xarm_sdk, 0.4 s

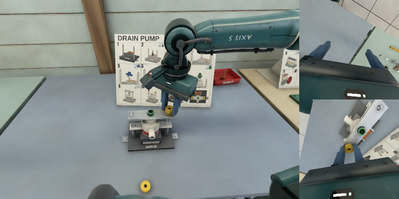R 393 -166 950, -1 1 -100, 81 59 0, 26. L 401 348 1014, 0 0 -100, 0 100 0, 110. Base. Head -16 42. Camera 110 -23 1264, 72 -20 -67, -27 -96 0
right.set_servo_cartesian([393.1, -165.7, 950.0, -180.0, -0.5, 125.9])
right.set_gripper_position(202)
left.set_servo_cartesian([401.3, 347.7, 1014.5, -180.0, 0.0, -180.0])
left.set_gripper_position(850)
base.move(0.0, 0.0, 0.0)
head.move(-15.7, 41.8)

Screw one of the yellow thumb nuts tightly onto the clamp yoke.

right.set_servo_cartesian([394.1, -165.8, 950.1, -179.8, 0.1, 74.0])
right.set_gripper_position(0)
left.set_servo_cartesian([401.5, 347.9, 1014.2, -180.0, 0.0, -180.0])
base.move(0.1, -0.1, 0.0)
